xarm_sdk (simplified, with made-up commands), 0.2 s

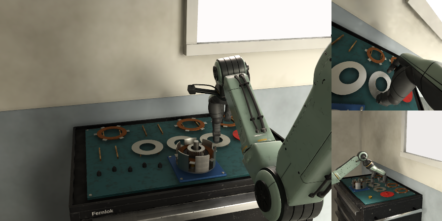R 653 -121 43, 1 -1 -100, 89 -46 1, 52, tips 19 7 149, 19 105 150, 8 53 90, -13 49 80. Base. Camera -142 362 476, 87 -34 -37, -37 -93 0
arm.set_servo_cartesian([653.5, -120.9, 43.0, 179.2, 0.1, 62.4])
arm.set_gripper_position(387)
arm.move_thumb(19.2, 7.4, 148.8)
arm.move_index(19.2, 105.0, 150.1)
arm.move_middle(8.4, 52.9, 89.6)
arm.move_ring(-13.4, 48.5, 79.6)
base.move(0.0, 0.0, 0.0)

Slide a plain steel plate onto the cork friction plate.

arm.set_servo_cartesian([654.7, -121.8, 43.2, 179.1, 0.1, 62.6])
arm.set_gripper_position(491)
arm.move_thumb(19.2, -3.6, 148.8)
arm.move_index(19.2, 116.0, 150.2)
arm.move_middle(8.3, 52.8, 89.7)
arm.move_ring(-13.4, 48.5, 79.7)
